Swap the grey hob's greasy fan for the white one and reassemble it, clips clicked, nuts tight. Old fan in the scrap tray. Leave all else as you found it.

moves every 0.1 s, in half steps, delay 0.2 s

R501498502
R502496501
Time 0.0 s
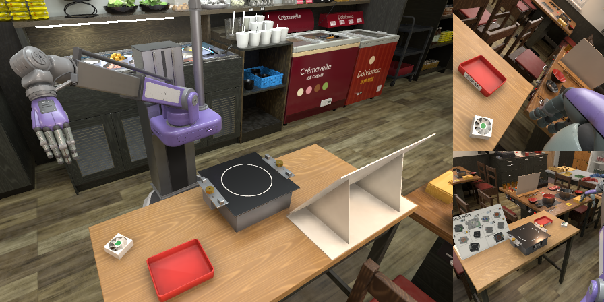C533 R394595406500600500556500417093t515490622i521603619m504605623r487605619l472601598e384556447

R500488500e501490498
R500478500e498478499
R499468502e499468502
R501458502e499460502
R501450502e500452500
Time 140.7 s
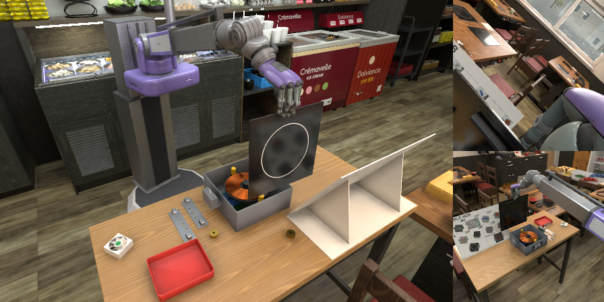C533 R543573419512598487568482429000t517543620i521556621m503552622r488549618l472551606e503533465

R568488568
R569490567i498469483m502485491r501495498
R567490566
R567490568
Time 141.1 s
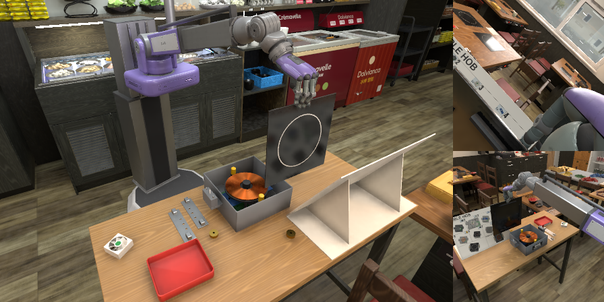C533 R555572430512598487568482429000t517543620i521556621m503552622r487550619l472551606e511532473

R567488568
R567488568t502537475
R567488568
R567492568500498500500
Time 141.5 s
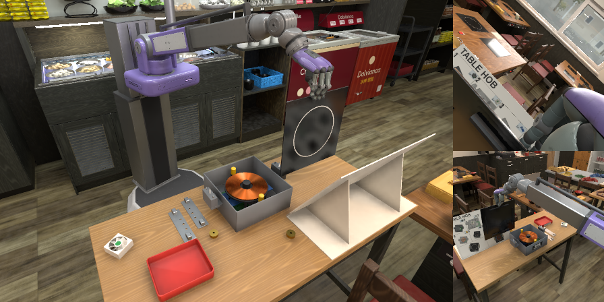C533 R568571443512598487568482429000t517542620i521556621m504552622r488549619l472551606e523532484

R564504564
R555524555
R537550537
R517572520
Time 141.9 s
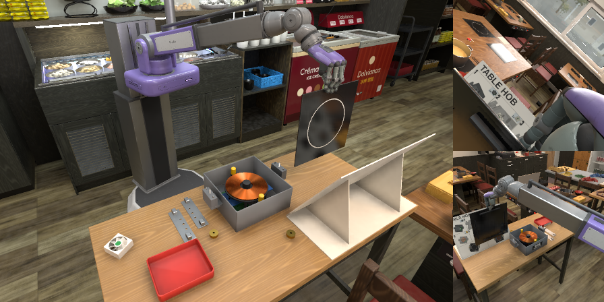C533 R582571455512598488569483430000t517542620i521555621m504552622r488549619l472551606e535532495

R502578505
R497572501
R496558500
R496546500
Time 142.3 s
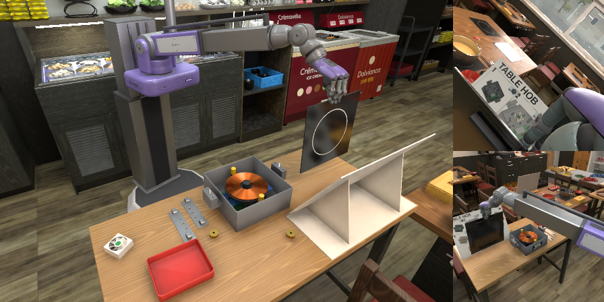C533 R587584461512599488569483430000t517542620i521555621m504552622r488550619l472551606e539543499

R495536502
R496528500t501536475r501496498
R496522500
R497518501
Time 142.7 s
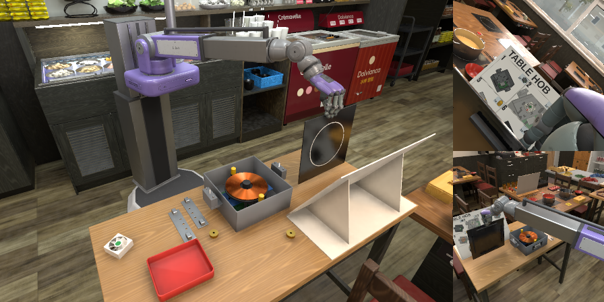C533 R587595460512598488569483430000t517542620i521555621m504552622r488549619l472551606e539553499

hold
R497498501
hold
hold
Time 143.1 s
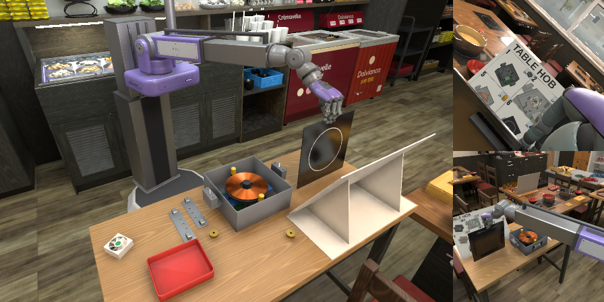C533 R587600461512598488569483430000t516542620i521555621m504552622r488550619l472551606e539557499

hold
hold
R496492500
hold
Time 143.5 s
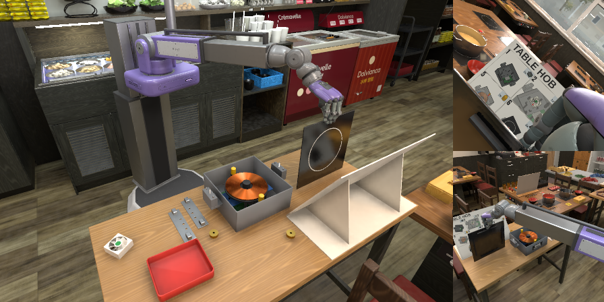C533 R587600460512598488569483430000t516542620i521555621m504552622r488550619l472551606e539557499

hold
Rt500536476i497469483m501484490r500497499
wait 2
R496500500500504500500i497469483r501495498
R496508498500506500500
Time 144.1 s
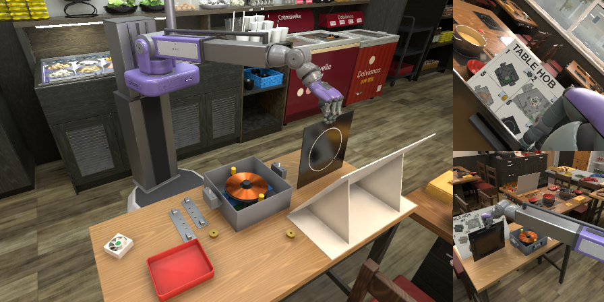C533 R587600460512598488569483430000t516542620i521555621m504552622r487550619l472551606e539557499

R498512499
R496508503
R487502516500502500500
R480498530499504497500
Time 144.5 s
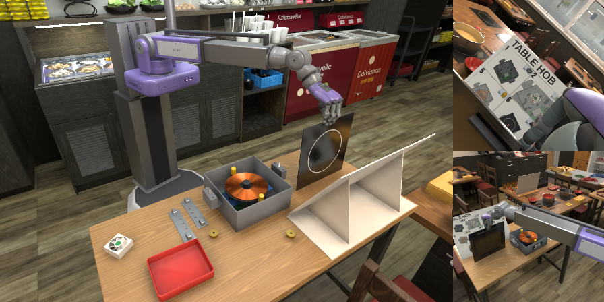C533 R587602460511599487567483428000t516542620i521555621m504552622r487550619l472551606e540559499

R475500536499508497500
R474500538496512495500
R472504542490518493500
R469506547484520487500
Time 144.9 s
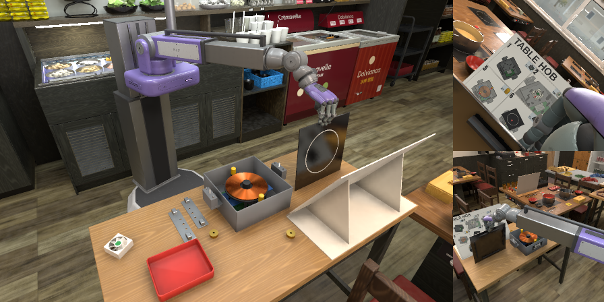C533 R585604465512598487565482426000t516542621i521555621m504552622r487550620l472551606e537560505

R467510551480520486500
R468512549479518485500
R469518552477514484500
R467524553476508486500
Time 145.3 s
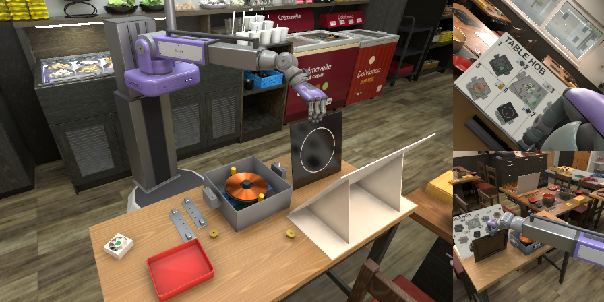C533 R580606473517596476554471421000t515541621i521554621m504552622r487551620l472551606e532566519

R465528556476504486500
R464530553478502486500
R467534553481500488500t502538475i497472484r502493497
R467536548483500489500
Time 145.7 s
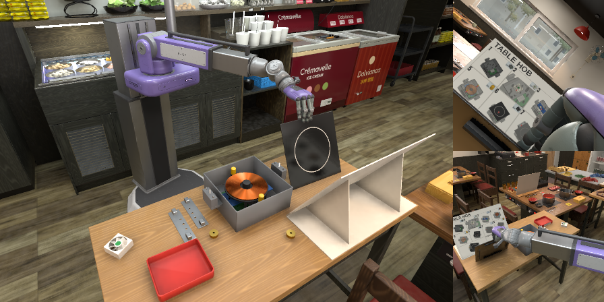C533 R573611484525587458545451425000t515540621i521553621m504553622r487552620l472551606e522580538

R470538545485500490500
R469542543486502488500
R469548543486502488500
R469554543485500490500
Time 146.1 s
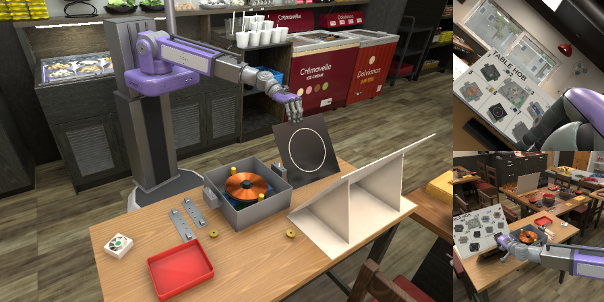C533 R569617492530581449542441431000t515540621i521553620m505552622r488552620l472551606e516589546

R472558542483500489500i497474485r500493497
R473562540483500489500
R476564537484500487500t503540474m501485491
R477566531484500487500
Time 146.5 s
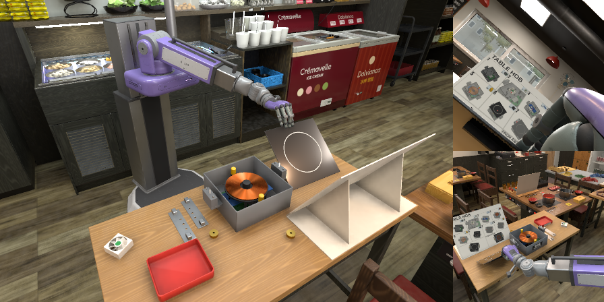C533 R563627500535572440538431438000t515539621i521552620m505552622r488551620l472551606e510602555

R482564527483500489500
R482560522485500490500t504541472i498475486
R486558518487500491500
R487556516487500491500
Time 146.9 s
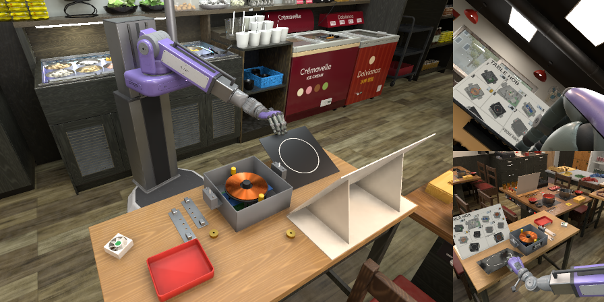C533 R560640507540562432532421447000t514539622i521551620m504552622r487551620l472551606e506619562

R491554513487500491500
R490552511487500491500
R492546507490502493500
R494542504492502494500
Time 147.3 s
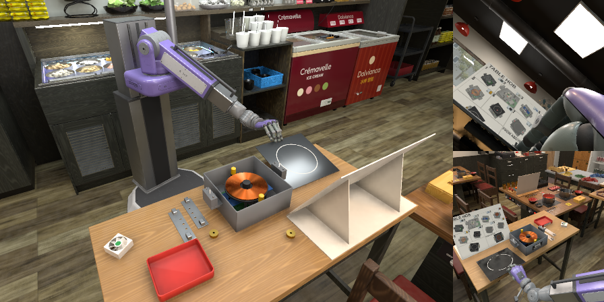C533 R558651510544552427527414456000t514538622i521551620m503551622r487551620l472551606e505635564

R496532503494500495500t505542471m502487492r501495498
R497524501496500495500
R496514500497500496500
R496510500
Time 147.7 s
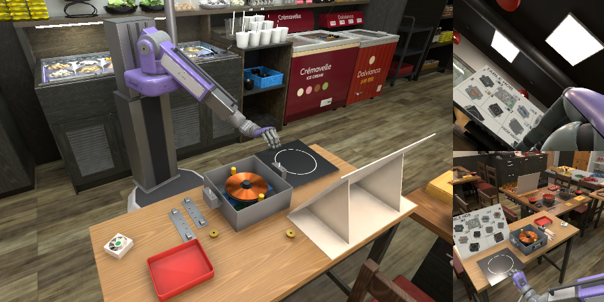C533 R557660511546544423523410463000t514538622i520550620m503551621r487550619l472551606e506648565

R498504499
R498500499
hold
hold
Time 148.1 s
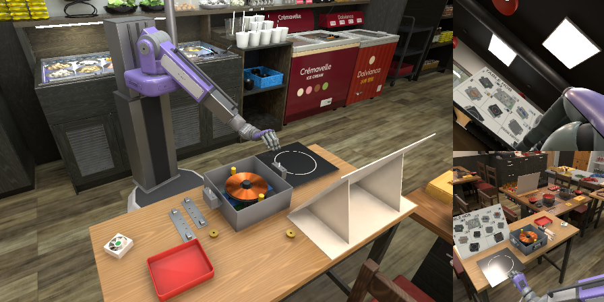C533 R557661511546542422522409464000t514538622i520550620m503552621r487551620l472551606e506650565

R498498499
hold
Rt505543470i498477487m502487493
hold
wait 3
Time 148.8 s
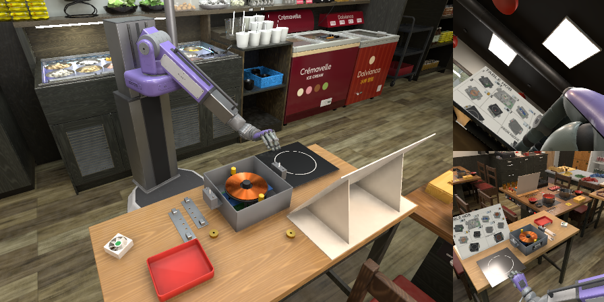C533 R557661511546542422522409464000t514538622i521550620m505552622r487551620l472551606e506650565

hold
R498498499500500500500t503533481i498484492m500491495r501496498
Rt500511496i499495498m500497499r500499500
Rt499500500i500501500m500501500r500501500
Rt499500500l500501500
Rt500500499m500501500r500501500l500502500
Rt500500499i500501500m500501500r500502500
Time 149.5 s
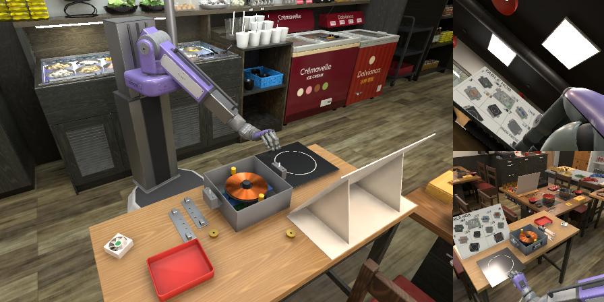C533 R557661511546542421522409465001t515536623i521552620m506552622r487551620l472551606e506650565

Rt500498499i500503501m500504500r500505500l500504501
Rt500495499i500509502m500509500r500509500l500508501
Rt500493500i500513503m499513501r500512500l500513501
Rt500495500m499509501r501508500
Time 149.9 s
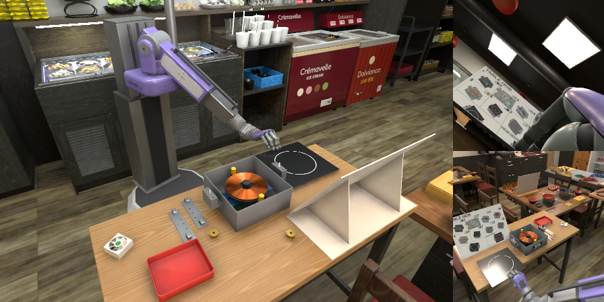C533 R557661511546542422522409464006t514534622i521555621m506556622r487555620l472554607e506650565

Ri500505501r501506500l501506500
Rt501500500m499500500l500505500
R496498503
R491500513501500498500l500502500
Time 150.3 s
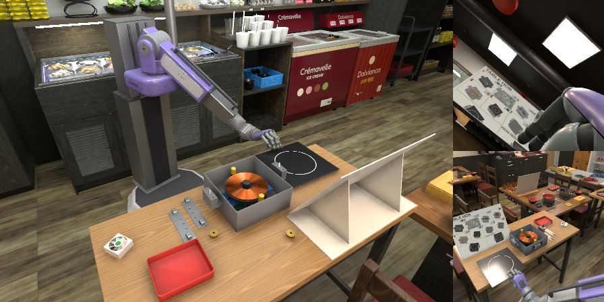C533 R557661511546542422522409464023t514528622i521566623m505566623r488566620l472566608e506650565

R486494524
R483466529
R482438527504500502500
R489428512515500510500
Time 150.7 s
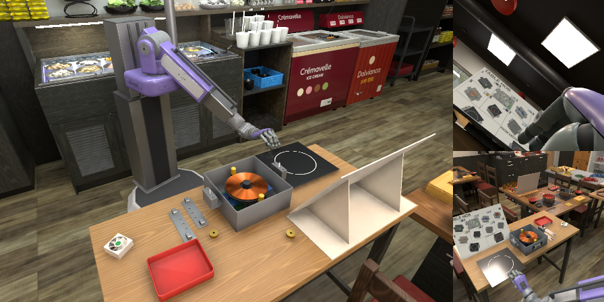C533 R555661514546542422521409464022t515529622i521566623m504566623r488567620l472569608e505649567

R496438500526500515500
R501450494531500518500
R501460494533500519500
R501462494533502519500
